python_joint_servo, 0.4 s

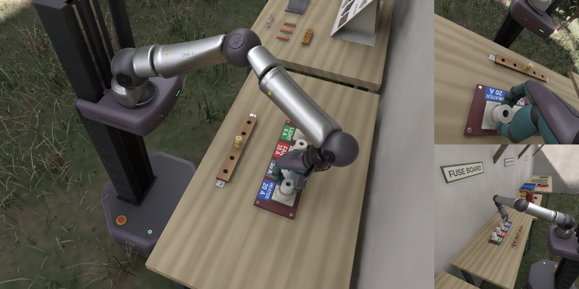R joints -10 70 -60 51 50 108 170, 600 -117 74, 15 -7 -99, -91 39 -17, 31, tips 16 23 124, 23 70 126, 6 70 125, -10 43 56, -22 42 51. Torso joints 655. Base. Camera 584 -614 848, -23 57 -79, 93 37 0
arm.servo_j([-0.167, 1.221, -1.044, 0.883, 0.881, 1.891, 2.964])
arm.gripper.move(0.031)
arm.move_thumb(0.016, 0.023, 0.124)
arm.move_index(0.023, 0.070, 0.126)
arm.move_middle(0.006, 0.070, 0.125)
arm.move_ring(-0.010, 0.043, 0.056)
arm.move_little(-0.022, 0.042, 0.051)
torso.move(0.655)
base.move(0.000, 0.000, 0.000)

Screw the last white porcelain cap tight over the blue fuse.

arm.servo_j([-0.314, 1.179, -1.055, 1.016, 0.593, 1.678, 2.248])
arm.gripper.move(0.044)
arm.move_thumb(0.015, 0.018, 0.124)
arm.move_index(0.023, 0.076, 0.126)
arm.move_middle(0.006, 0.076, 0.125)
arm.move_ring(-0.010, 0.041, 0.060)
arm.move_little(-0.022, 0.041, 0.054)
